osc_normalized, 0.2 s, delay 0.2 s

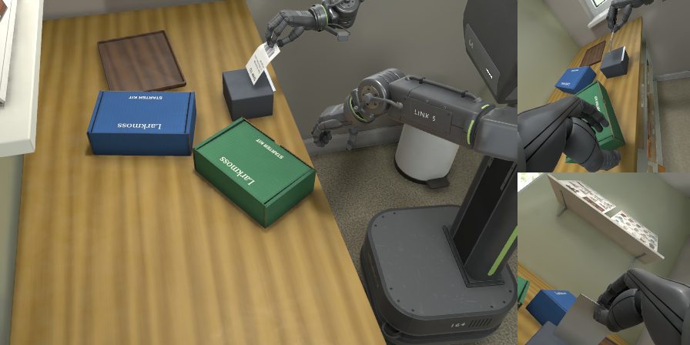R 573 -169 182, 71 25 -66, 66 10 74, 0, tips 13 34 103, 17 43 105, 4 44 105, -10 43 102, -23 41 92. L 476 166 167, -13 2 -99, -76 64 11, 36, tips 13 -15 104, 17 -64 106, 4 -64 105, -10 -64 103, -23 -66 92. Base. Camera 733 955 958, -8 -67 -74, -99 10 1

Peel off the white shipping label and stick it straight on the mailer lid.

[0.075, 0.255, 0.006, 0.021, 0.012, 0.121, 1.00, 0.000, 0.000, 0.000, 0.000, 0.000, 0.000, 0.000, 0.000, 0.000, 0.000, 0.000, 0.000, 0.000, 0.000, 0.000, 0.078, 0.072, -0.021, 0.000, 0.002, 0.073, 0.10, 0.000, 0.000, 0.000, 0.000, 0.000, 0.000, 0.000, 0.000, 0.000, 0.000, 0.000, 0.000, 0.000, 0.000, 0.000, 0.000, 0.000, 0.000]
